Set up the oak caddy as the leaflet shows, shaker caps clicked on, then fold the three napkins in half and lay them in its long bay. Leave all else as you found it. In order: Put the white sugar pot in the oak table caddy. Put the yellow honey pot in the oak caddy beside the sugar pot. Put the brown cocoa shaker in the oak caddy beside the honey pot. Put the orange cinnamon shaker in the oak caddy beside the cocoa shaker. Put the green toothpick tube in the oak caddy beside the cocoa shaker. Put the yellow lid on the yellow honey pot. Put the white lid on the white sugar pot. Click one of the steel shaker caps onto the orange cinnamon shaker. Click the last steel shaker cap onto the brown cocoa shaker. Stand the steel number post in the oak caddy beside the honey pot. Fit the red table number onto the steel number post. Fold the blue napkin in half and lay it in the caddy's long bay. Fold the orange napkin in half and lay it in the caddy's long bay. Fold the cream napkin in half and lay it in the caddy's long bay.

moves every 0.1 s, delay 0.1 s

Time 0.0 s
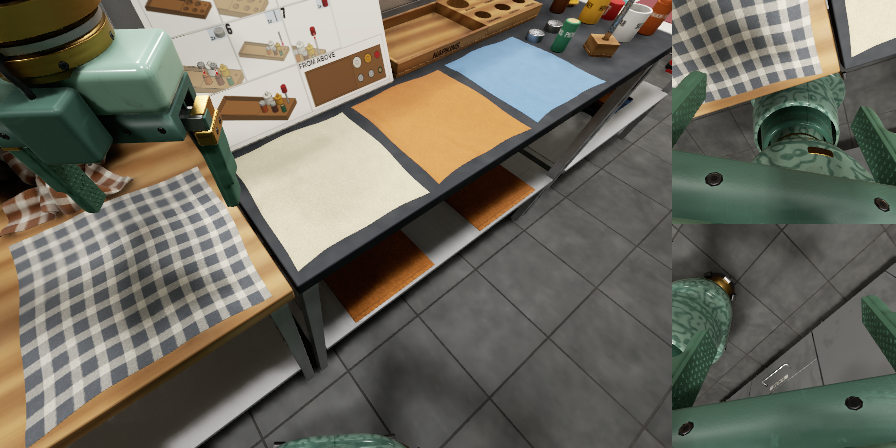C556 R637558280500600500600500504110e572518309 L463554297500600500600500505110e393503280 E497556

hold
L500500499 E496490
E487465
R500499499 E475432
R500499499 E466407
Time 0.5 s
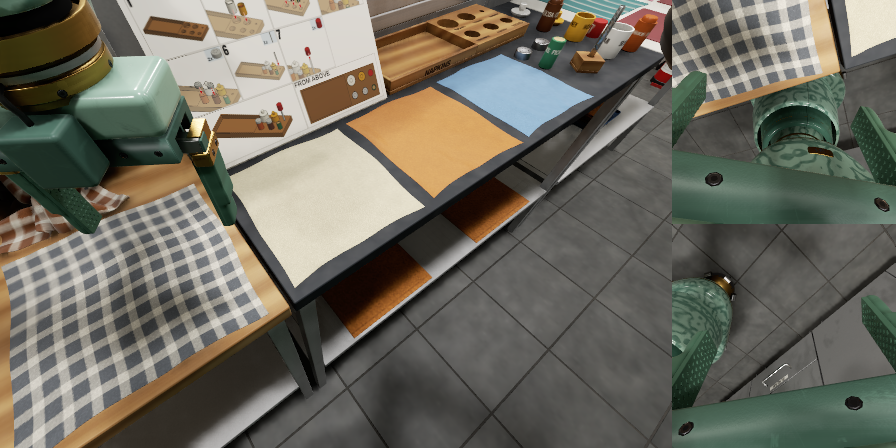C552 R636559283500600500600500507110e570520310 L462556295500600500600500508110e392504276 E495552

E463400
E469415
L500499500 E480446
hold
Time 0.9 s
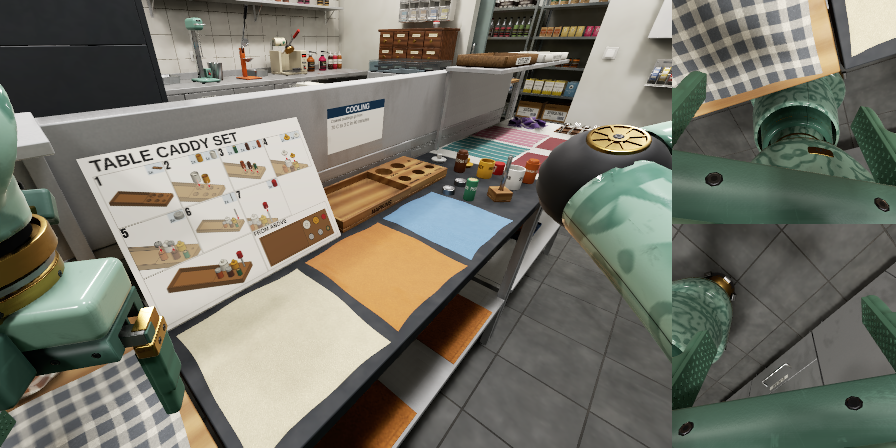C529 R628566298500600500598500522110e558526315 L453563285500600500598500522110e387511256 E487529

hold
hold
hold
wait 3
B502495504
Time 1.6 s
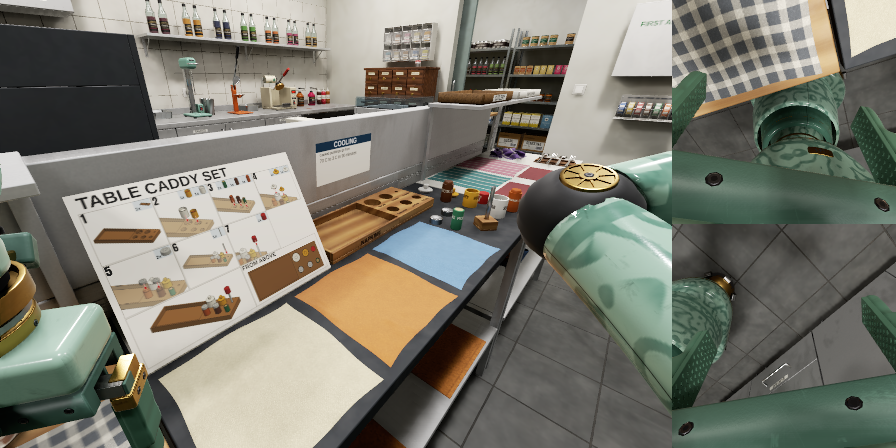C526 R626567300500600500597500524110e557527316 L452564283500600500597500524110e387512253 E486526

B505487510
B508478518
B512470524
B515462530
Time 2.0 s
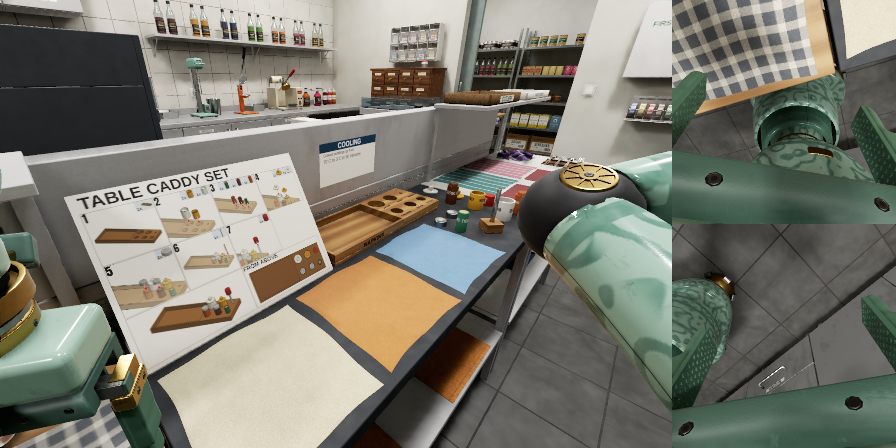C526 R626567300500600500597500524110e557527316 L452564283500600500597500524110e387512253 E486526

B518455535
B520449541
B523445544
B525441548
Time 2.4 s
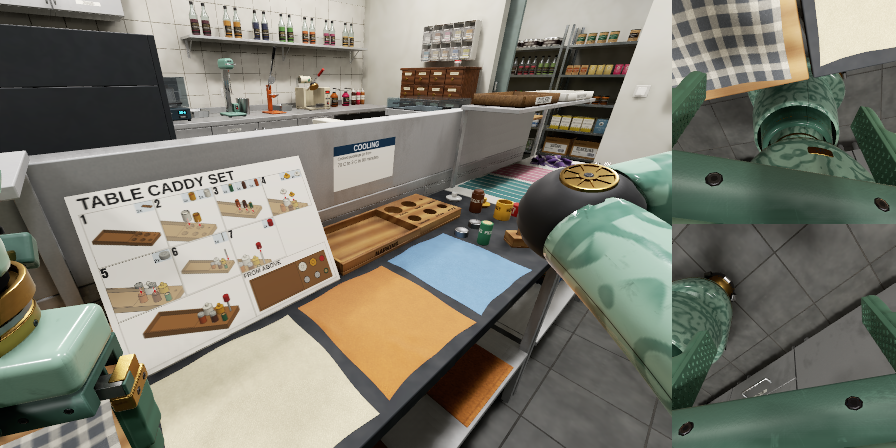C526 R626567300500600500597500524110e557527319 L452564283500600500597500524110e388512253 E486526

B526438550
B526436551
B527436551
B527438550
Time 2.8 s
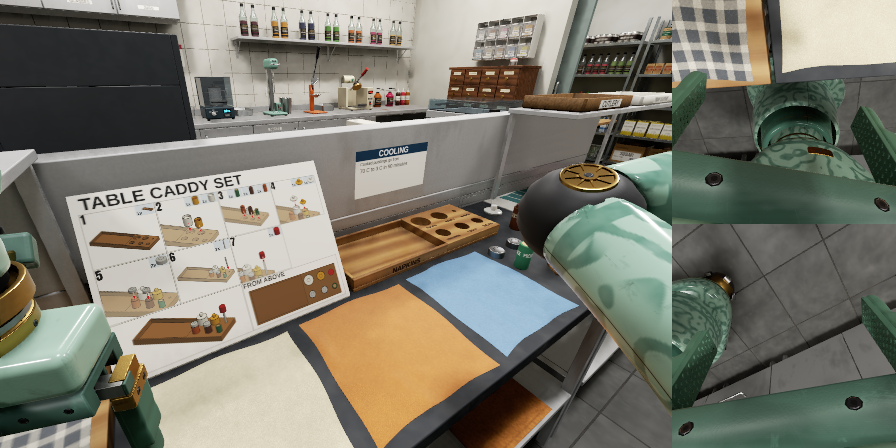C526 R626567300500600500597500524110e557527319 L452563283500600500597500524110e388512253 E486526

B526439549
B524442547
B521448542
B519453537
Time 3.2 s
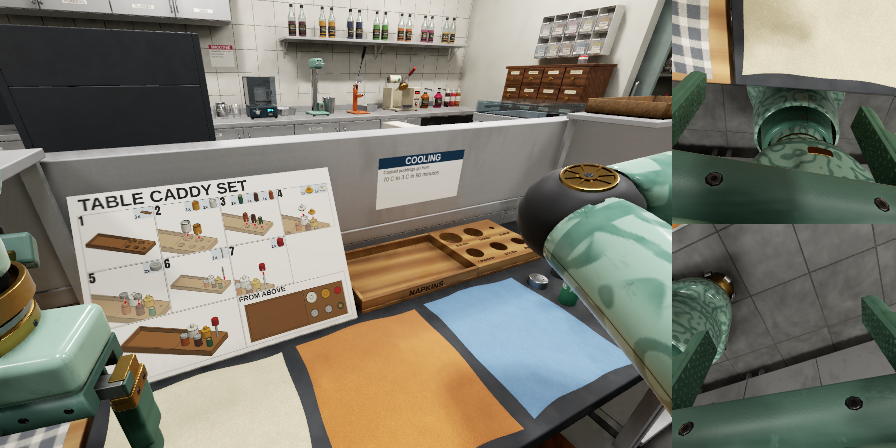C526 R626567300500600500597500524110e556527316 L452564283500600500597500524110e386512253 E486526

B516459533
B513467527
B510474520
B507482514
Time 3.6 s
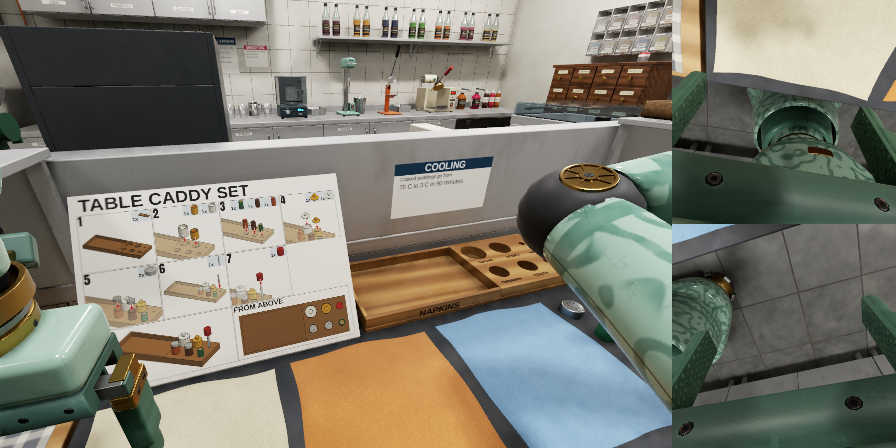C526 R626567300500600500597500524110e556527316 L452563283500600500597500524110e386512253 E486526

B503491507
hold
hold
hold
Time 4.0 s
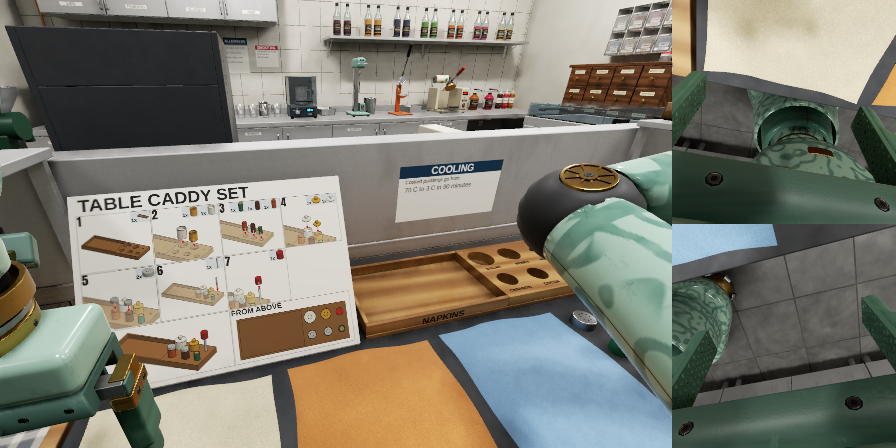C526 R626567300500600500597500524110e557527316 L452564283500600500597500524110e387512253 E486526

hold
hold
hold
hold
B501497500
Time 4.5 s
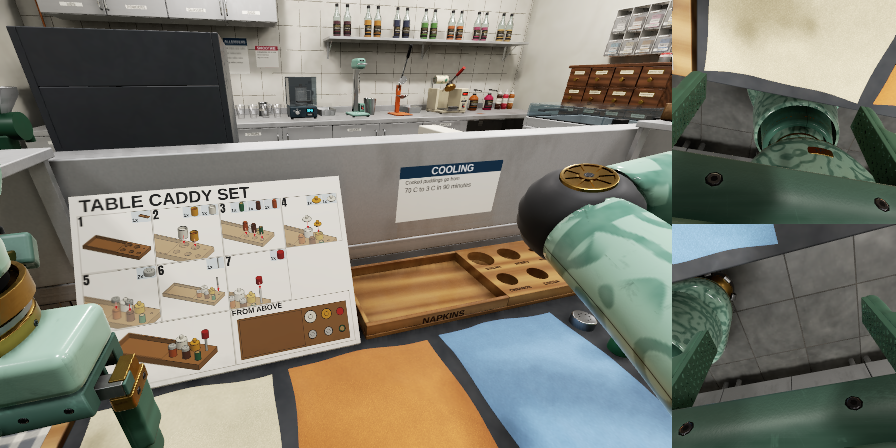C526 R626567300500600500597500524110e557527316 L452564283500600500597500524110e387512253 E486526

B502490500
B503480500
B504471500
B506463499
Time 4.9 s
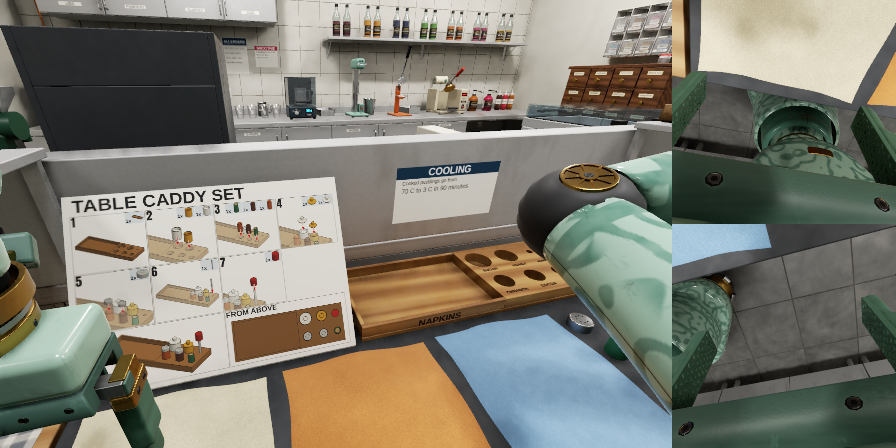C526 R626567300500600500597500524110e557527316 L452564283500600500597500524110e387512253 E486526

B508455499
B509447500
B510442500
B510438499
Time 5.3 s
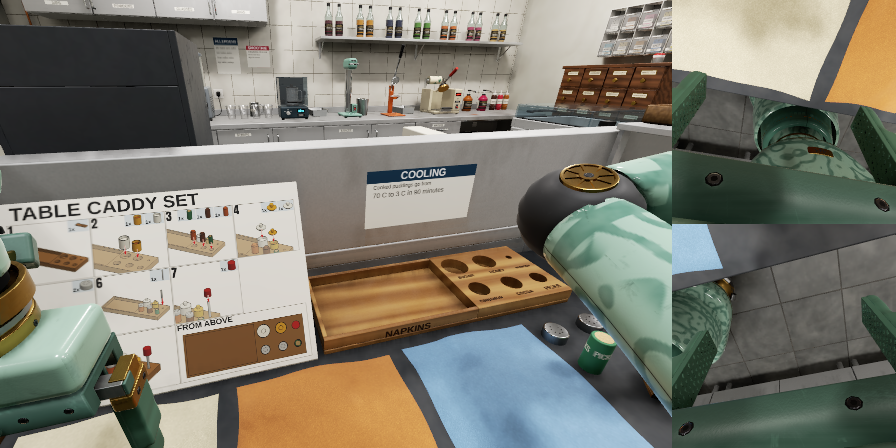C526 R626567300500600500597500524110e560527317 L452564283500600500597500524110e390512254 E486526

B511434499
B511432499
B512431500
B512431499
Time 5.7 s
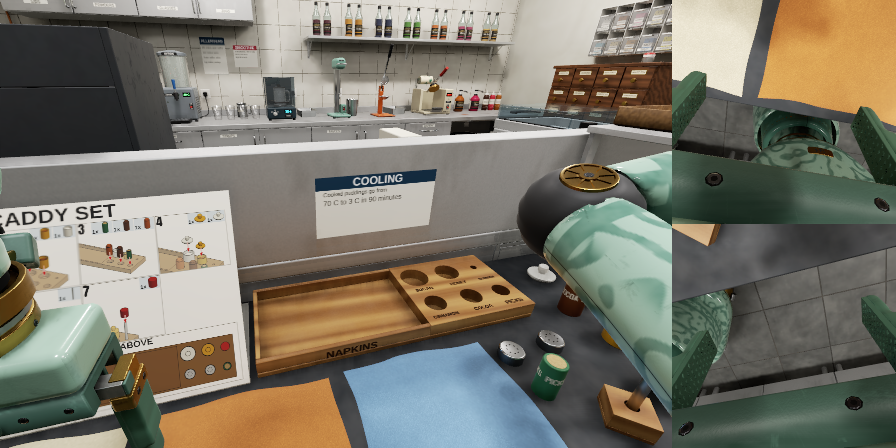C526 R626567300500600500597500524110e560527317 L452564283500600500597500524110e390512254 E486526

B511433499
B510436499
B510442500
B509447500
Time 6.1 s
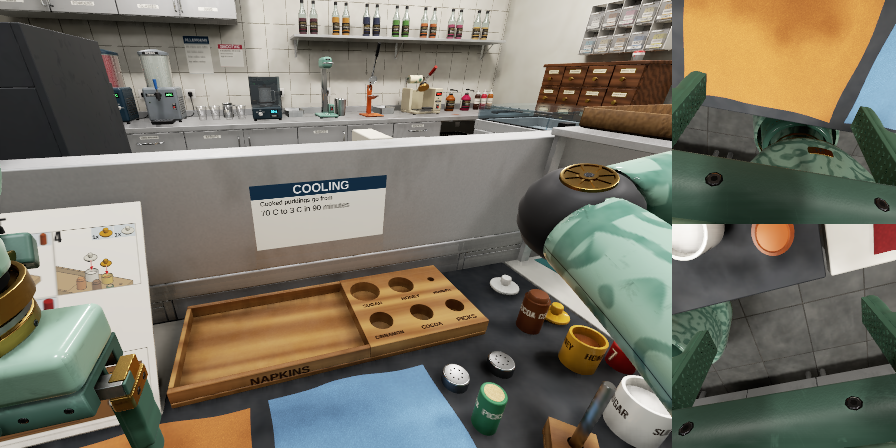C526 R626567300500600500597500524110e556527316 L452563283500600500597500524110e386512253 E486526

B508454499
B506461499
B505469500
B504479500
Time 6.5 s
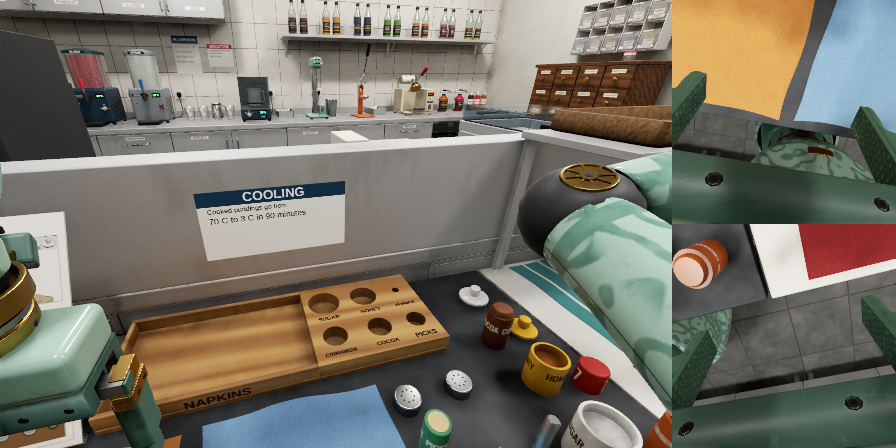C526 R626567300500600500597500524110e556527316 L452563283500600500597500524110e386512253 E486526

B502489500
hold
hold
hold
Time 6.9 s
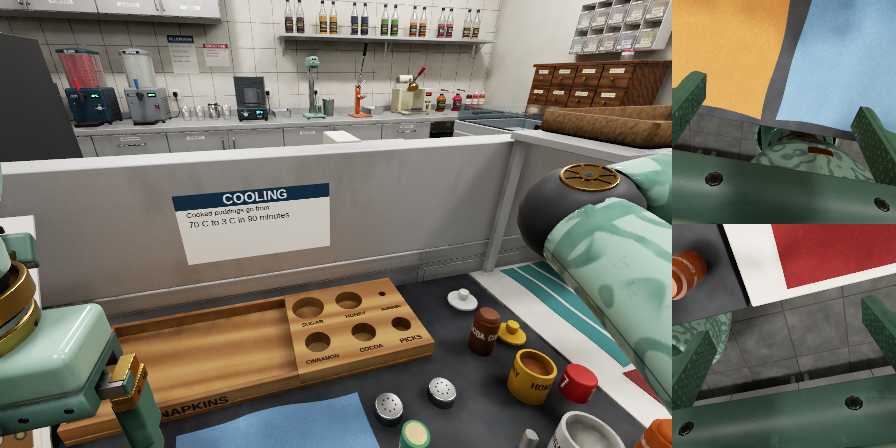C526 R626567300500600500597500524110e556527316 L452564283500600500597500524110e387512253 E486526

hold
hold
hold
hold
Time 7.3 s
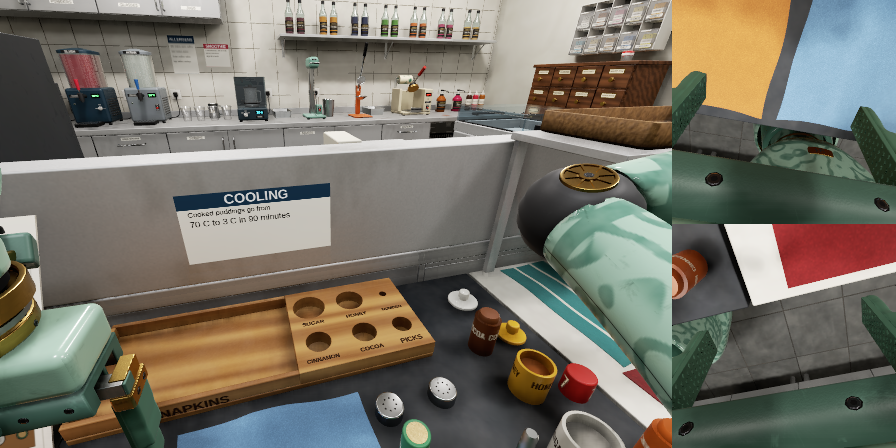C526 R626567300500600500597500524110e557527316 L452564283500600500597500524110e387512253 E486526

E495507
E479530
E457561
E438588
E432597
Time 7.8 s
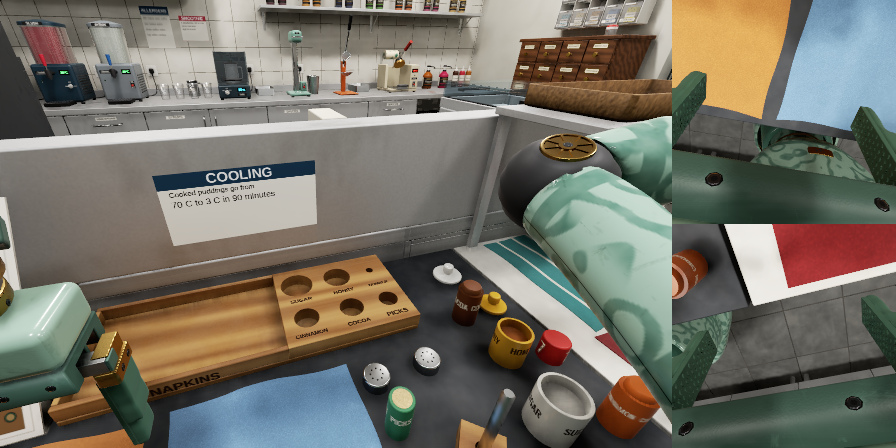C532 R621565310500600500595500531110e550525320 L449562280500600500595500531110e385510245 E482532

E441584
E462554
hold
hold
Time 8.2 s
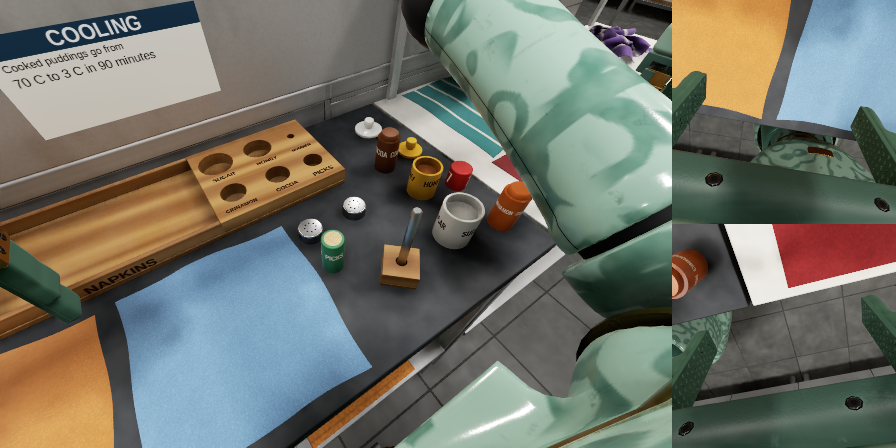C552 R597559341500600500584500554110e526519334 L438555269500600500584500554110e385504220 E467552

hold
hold
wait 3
R502498498499500498500
R505495496497499494500e495501498
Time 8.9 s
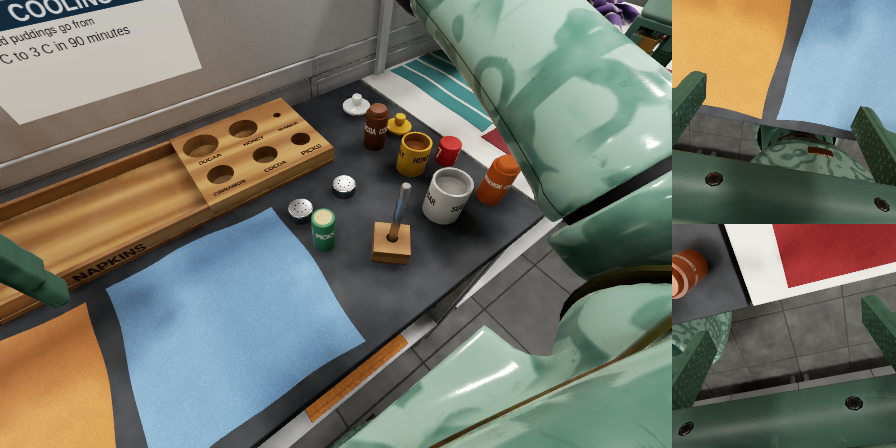C554 R595558344500600500583500556110e524519335 L437555268500600500583500556110e386503217 E466554

R510490493494498489500e491500496
R515483490492498483500e489502495
R519475489490497477500e484505493
R522465490490496471500e479506490
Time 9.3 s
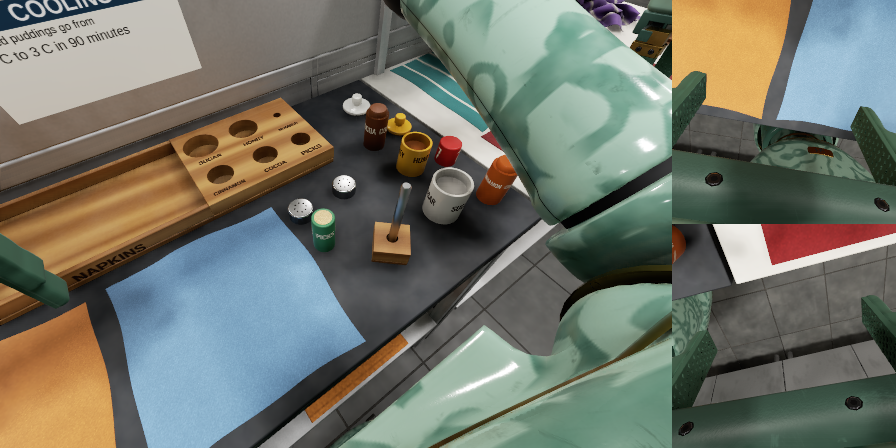C554 R599554341516598492581492558110e521519333 L437555268500600500583500556110e386503217 E466554

R524453494491496466500e477506488
R523441499493495462500e476509487
R518429505495494458500e475509485
R509418511497492456500e473509482
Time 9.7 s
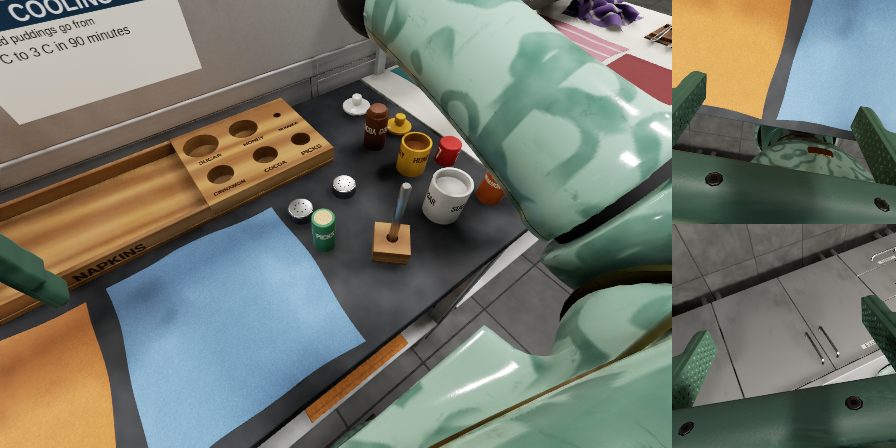C554 R609531338565573482563460566110e509522327 L437555268500600500583500556110e386503218 E466554

R497411517500490455500e474511481
R485409521503488456500e476511481
R473412523506486459500e478510481
R464418523506485462500e480509481
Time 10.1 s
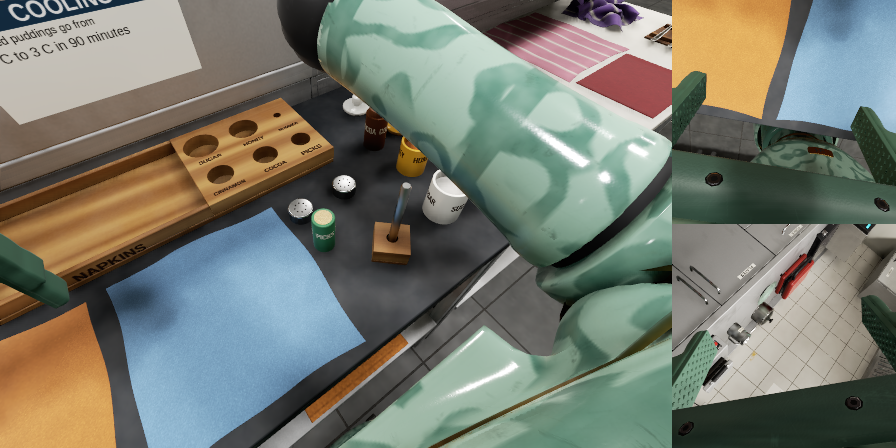C554 R608499345596527492524435572110e501524321 L437555268500600500583500556110e386503218 E466554

R458427520506485467500e483508482
R457438517506486472500e486508485
R460451513505488477500e489506487
R468466510504490483500
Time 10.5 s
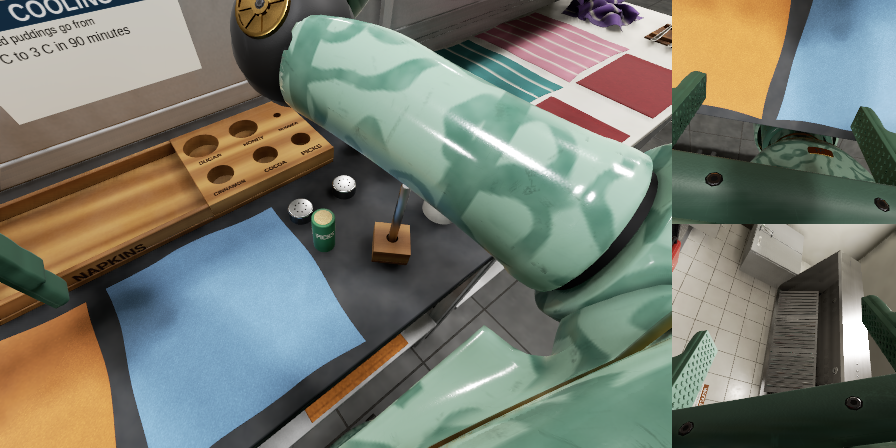C554 R589465354596475515471429565110e493528313 L437555268500600500583500556110e386503218 E466554

R480479505502494490500
R492491501501497495500
hold
hold
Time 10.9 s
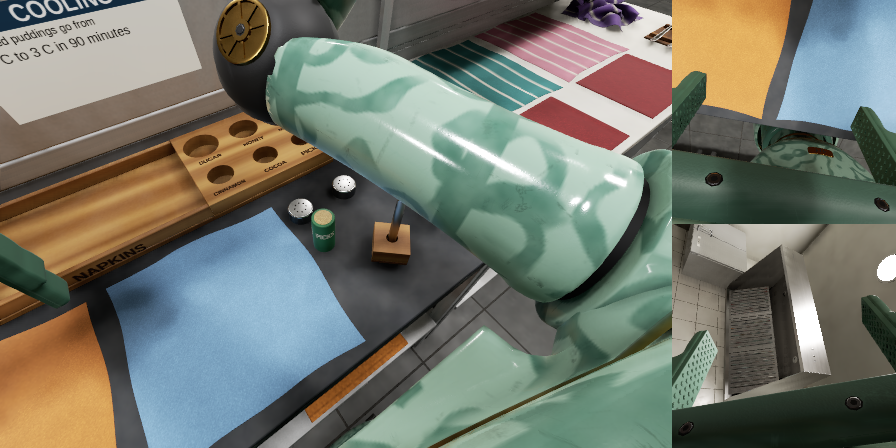C554 R581458356590462521457432560110e491529311 L437555268500600500583500556110e386503218 E466554

hold
hold
hold
R501499499
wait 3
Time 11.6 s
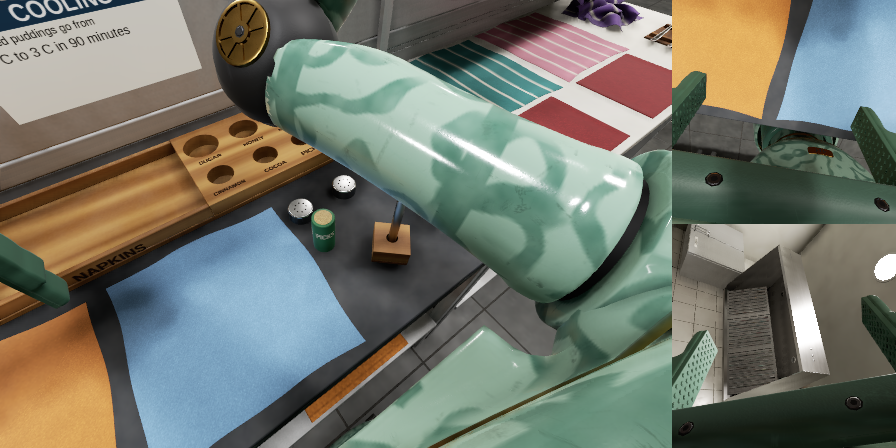C554 R582457356590462522457433560110e491529311 L437555268500600500583500556110e386503217 E466554

R501498499
R502492500502499498500
R503482500505498495500
R504470500507497491500
R503458498510496487500e518497521
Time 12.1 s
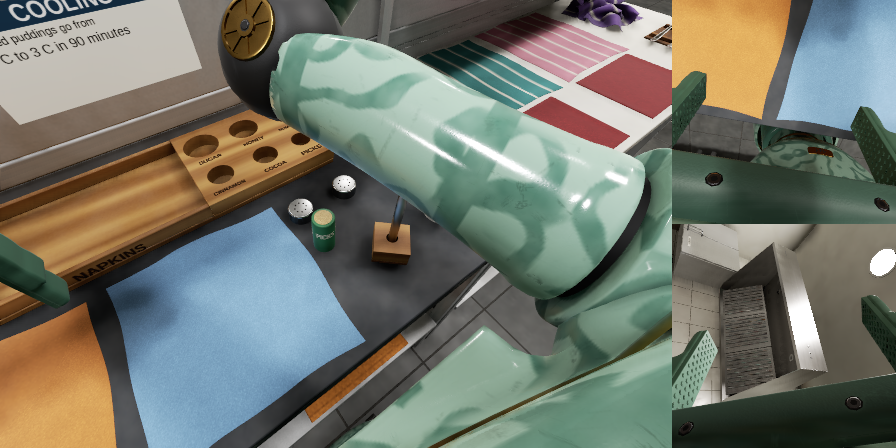C554 R582454356588458521454432557110e493528313 L437555268500600500583500556110e386503217 E466554

R501447495512495482500e524498526
R496439490513495477500e530497529
R489434485515495472500
R479432480515496467500
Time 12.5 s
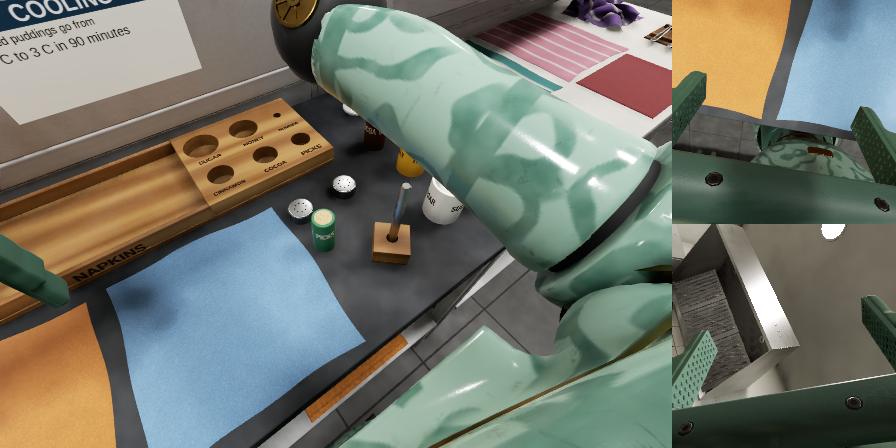C554 R582433355573435518434438543110e503526323 L437555268500600500583500556110e386503217 E466554

R468435476515498462500e548496531
R457443475514500457500e555497530
R448457477512501455500e560496526
R442473481510502453500e563497521
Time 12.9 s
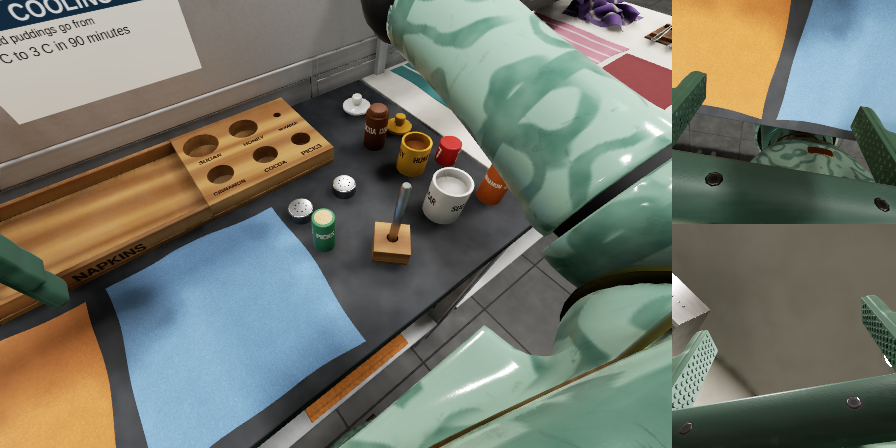C554 R569406346529404503409474532110e522524335 L437555268500600500583500556110e386503217 E466554

R442492488508504452500
R446511496506505452500
R455527504503505454500e567499505
R467538510501505458500e565500499
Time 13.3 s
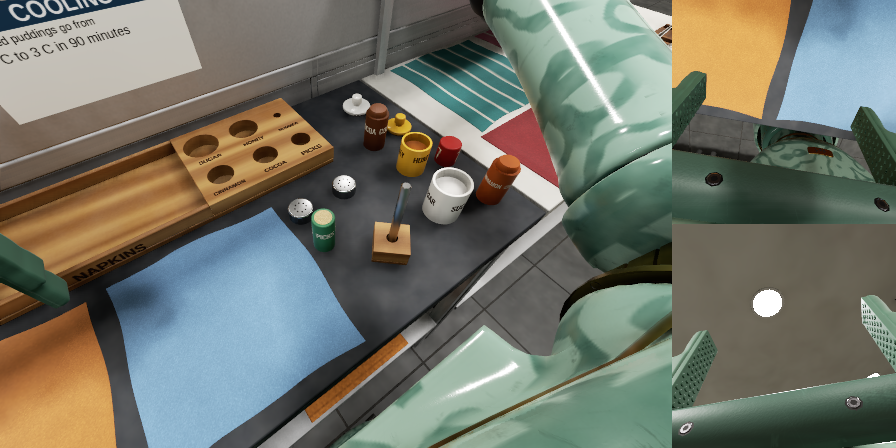C554 R545401342462408494413533537110e548523342 L437555268500600500583500556110e386503217 E466554

R480546514500505461500e560499494
R493549513499504465500e555500490
R503549513498503470500e549501488
R510546513497502474500e544501486
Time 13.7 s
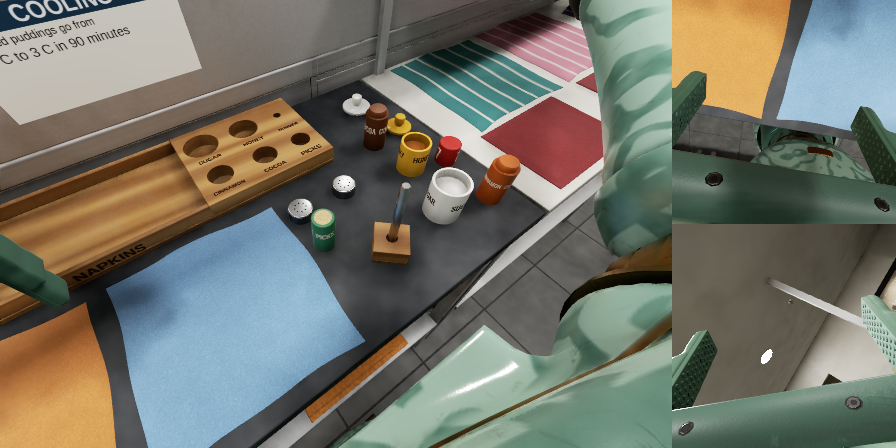C554 R535420348419442500447574541110e573524340 L437555268500600500583500556110e386503218 E466554

R514540509498501479500e534502487
R514532506498501484500e527502488
R512524504498501488500e519500491
R509516502499500492500e514499493
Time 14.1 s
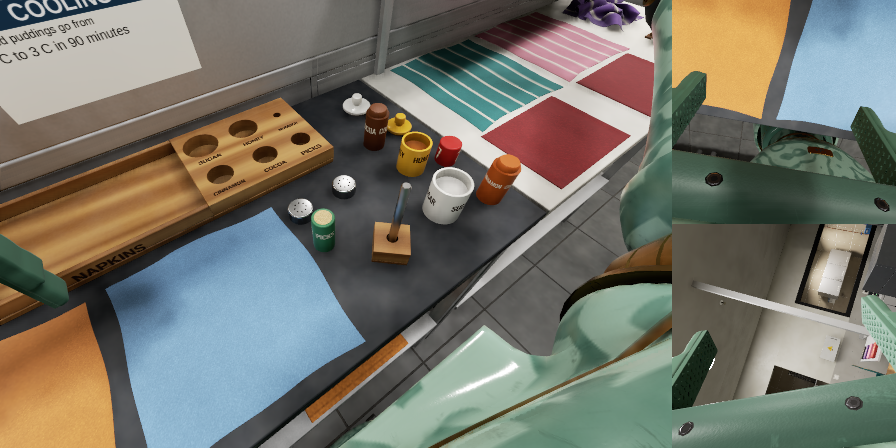C554 R540437352405470504473589538110e588525334 L437555268500600500583500556110e386503217 E466554

R504508501500500496500e507501496
R501502500
hold
hold
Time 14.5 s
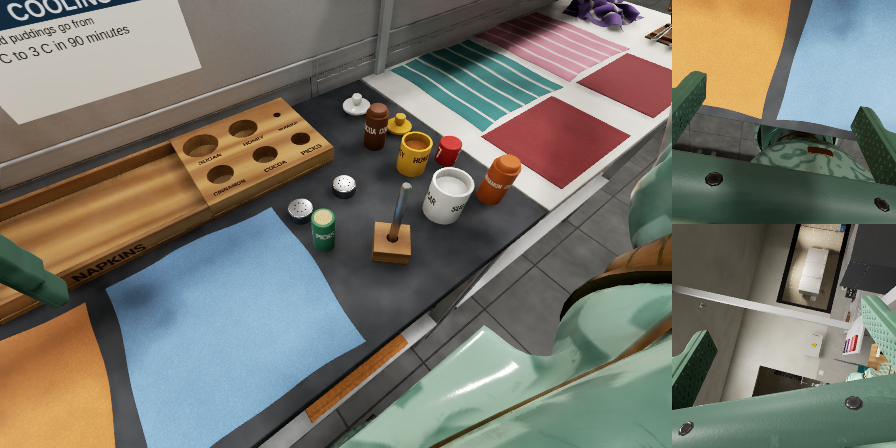C554 R543442353403477505480591537110e592525332 L437555268500600500583500556110e386503217 E466554

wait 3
R500499499
hold
R500499499
hold
hold
R500500499
R497503499500501498500
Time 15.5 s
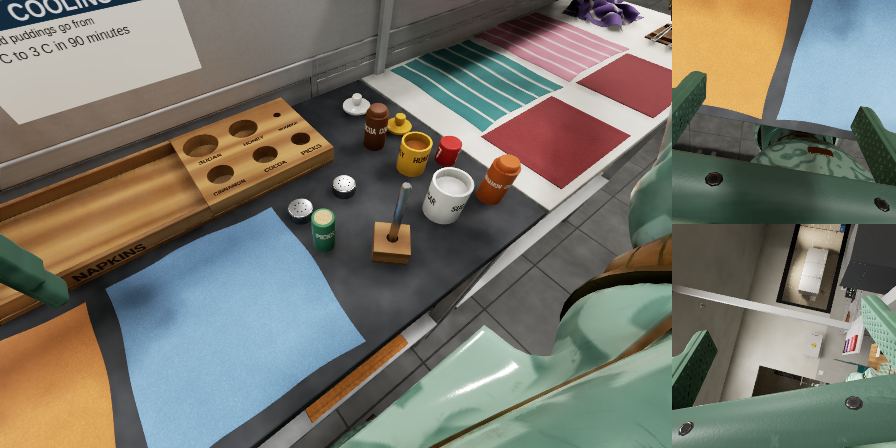C554 R543442353403477505480591537110e592524332 L437555268500600500583500556110e386503217 E466554

R488513500501502492500
R475530501503503484500
R464549502504505476500e508504496
R459570504504506468500e512503494
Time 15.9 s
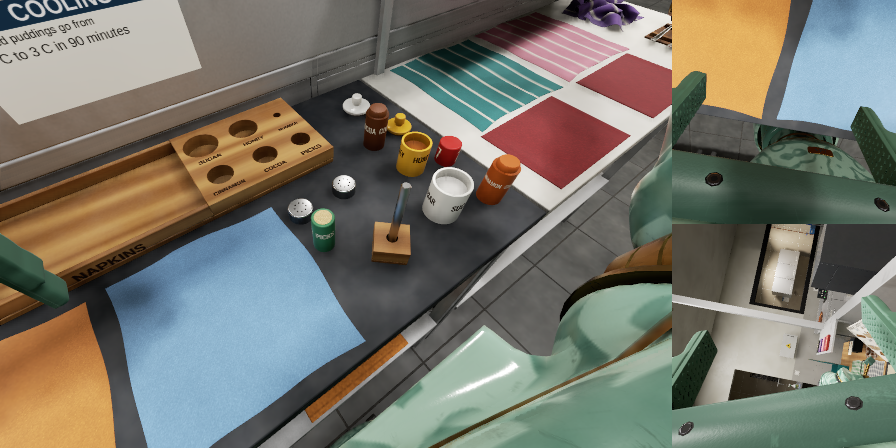C554 R535451354401493508497592540110e592525332 L437555268500600500583500556110e386503217 E466554

R461590505504506461500e513505493
R468607505504504456500e513506493
R482618502503502453500e512506493
R499624497502499451500e513506492
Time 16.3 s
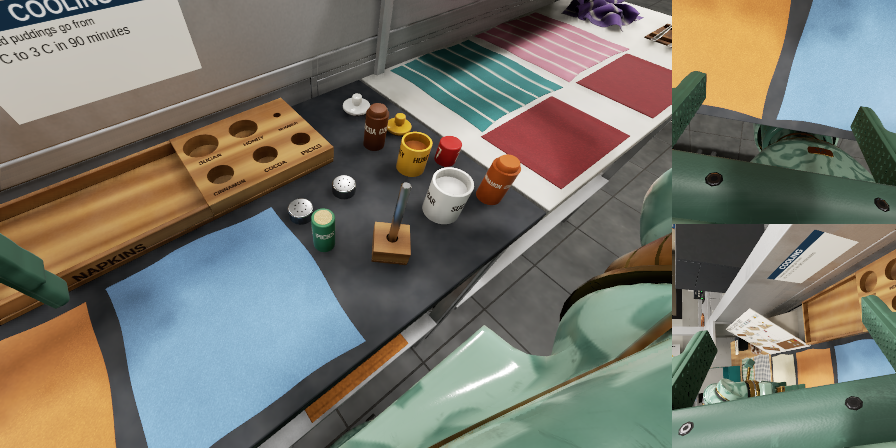C554 R520491356414548517550575543110e598527329 L437555268500600500583500556110e386503217 E466554

R515620491500496453500e512506492
R527611484498494455500e514507491
R534595479497492460500e511506492
R537577477497491467500e510506492
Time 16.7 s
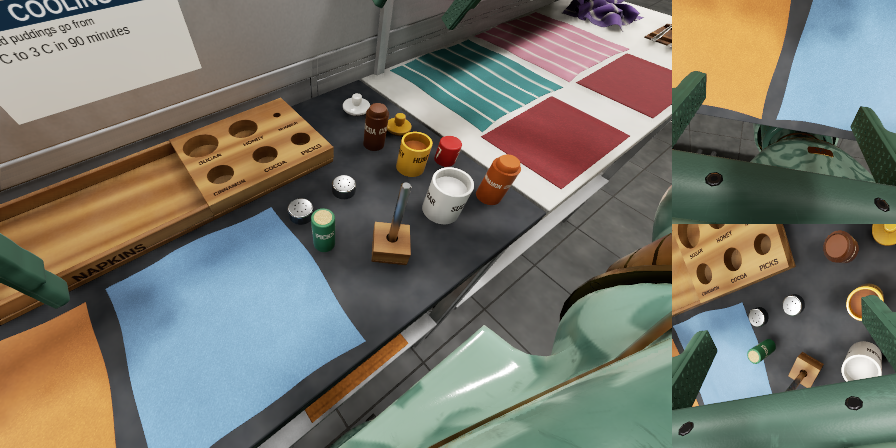C554 R527541352462592513584529547110e604531325 L437555268500600500583500556110e386503217 E466554

R534559477496491474500e508505493
R526541481496493481500
R517524487497495488500
R508509494499498494500
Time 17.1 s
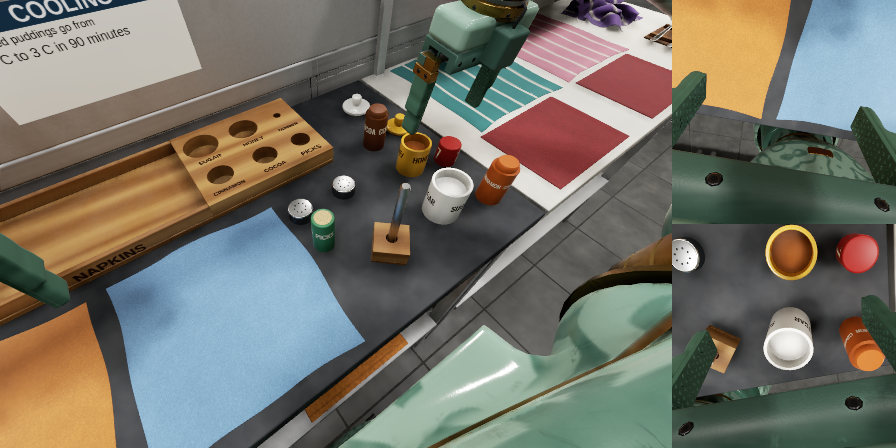C554 R539565343494600505583502556110e608533322 L437555268500600500583500556110e386503217 E466554

R502502498
hold
hold
R502504493500500500491
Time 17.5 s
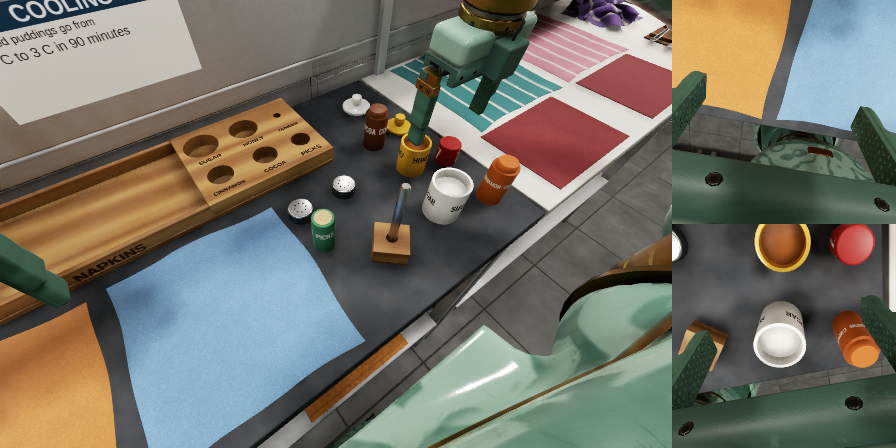C554 R541566342498600505583500556110e608534321 L437555268500600500583500556110e386503218 E466554

R504510486500500500476
R505515480
R506518476501499500494
R506522477
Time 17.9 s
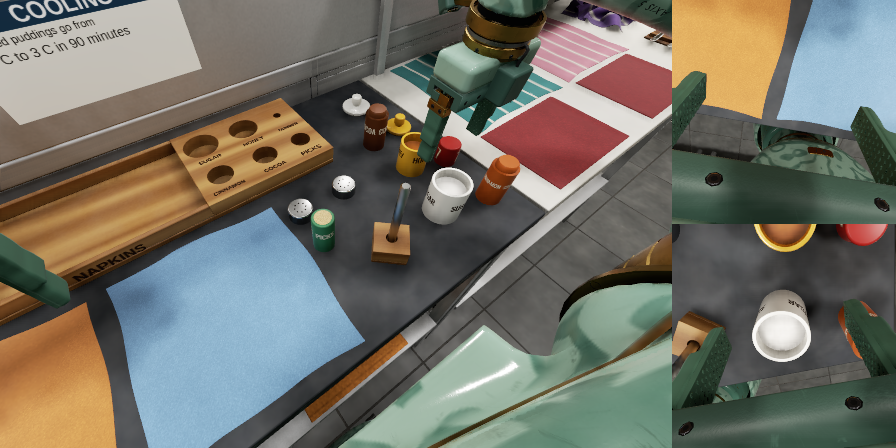C554 R542571336498600505582499557080e611534319 L437555268500600500583500556110e386503218 E466554

R505526483500500500500
R503530490
R502530495
R501524498
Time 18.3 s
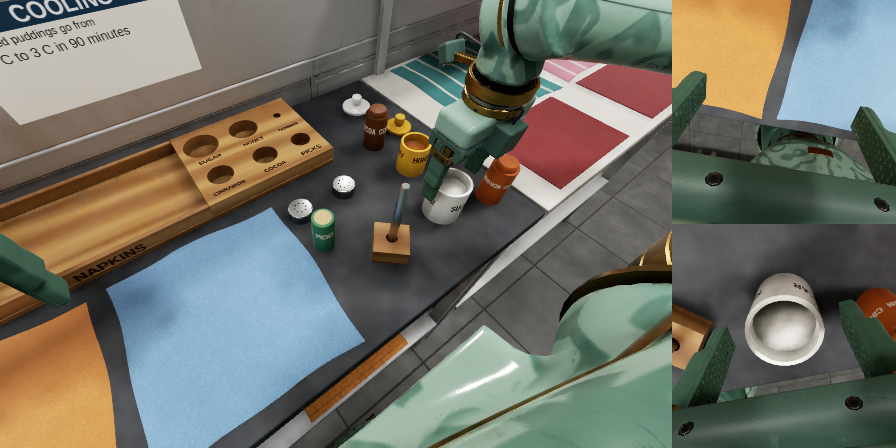C554 R544583330498600505582499557080e615535314 L437555268500600500583500556110e386503218 E466554

R501515499
R500508499
hold
hold
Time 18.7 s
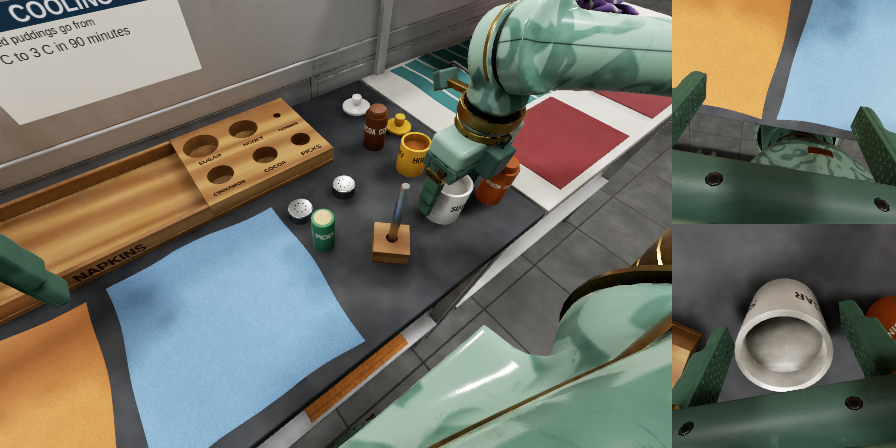C554 R544589330498600505582499557080e616536313 L437555268500600500583500556110e386503218 E466554

hold
R500499500500500500493
hold
R501499500500500500493
hold
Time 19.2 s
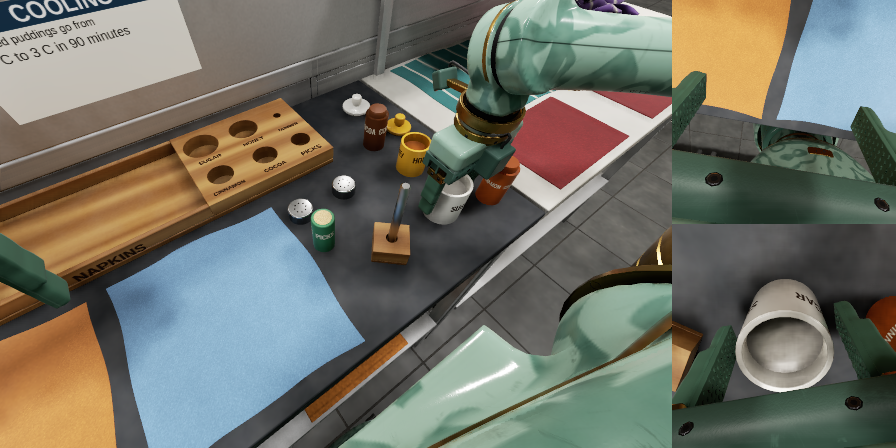C554 R544589330498600505582499557066e616536313 L437555268500600500583500556110e386503218 E466554

R500500500500500500493
hold
R500500499500500500493
hold
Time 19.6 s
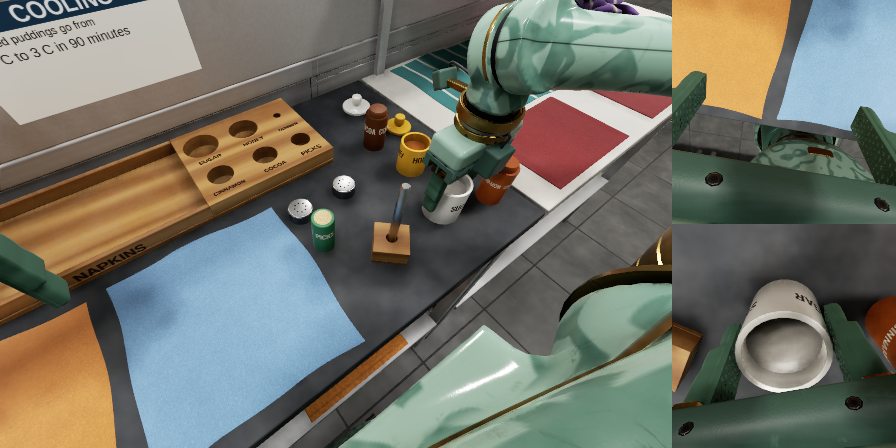C554 R544589330498600505582499557057e616536313 L437555268500600500583500556110e386503218 E466554

hold
hold
R500499500500500500493
R500499500500500500504
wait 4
R499488500
R496476502
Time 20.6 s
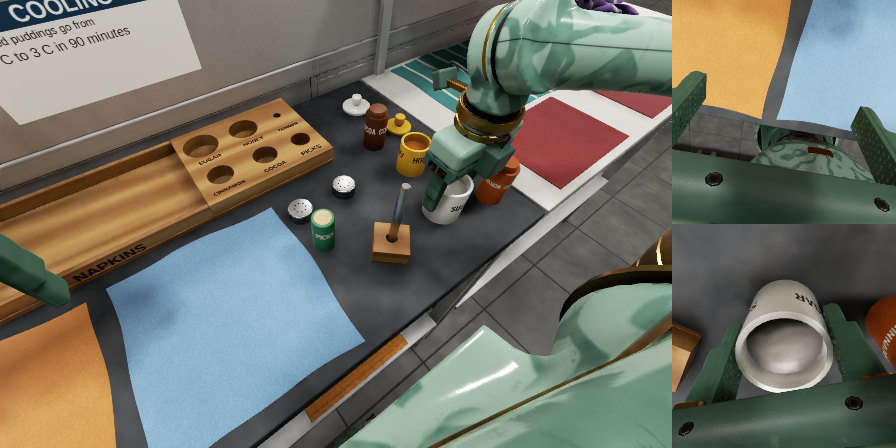C554 R544589330498600505582499557058e616536313 L437555268500600500583500556110e386503217 E466554

R490468506
R483465510
R475468512
R468475512e465493531
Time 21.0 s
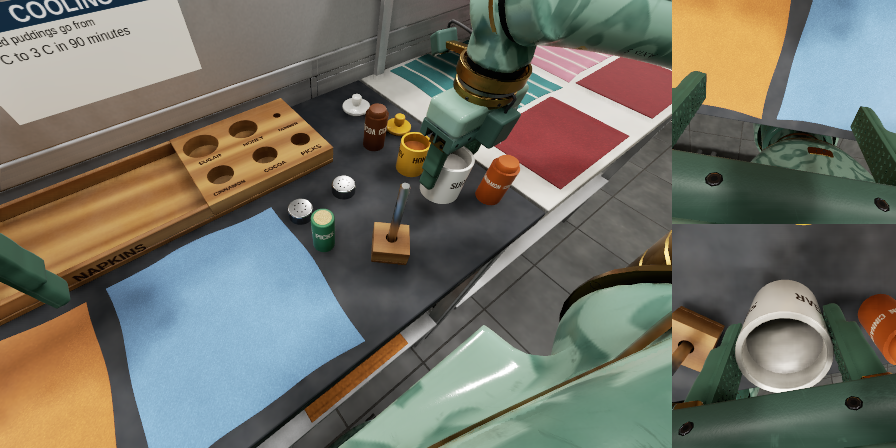C554 R540577332498600505582499557058e611535318 L437555268500600500583500556110e386503218 E466554

R462486511e461493530
R458494511e459495528
R456498510e457497525
R455499510e458497521
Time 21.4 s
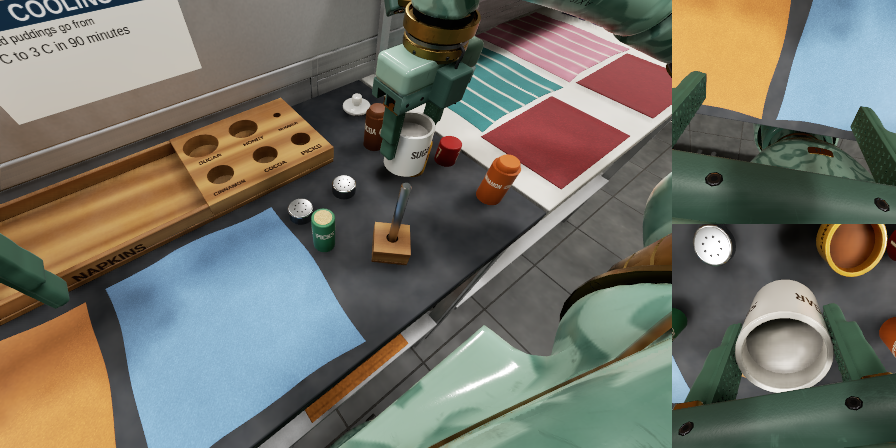C554 R524570338498600505582499557058e595533331 L437555268500600500583500556110e386503217 E466554

R455500510
R455500510
R455501510
R455500510
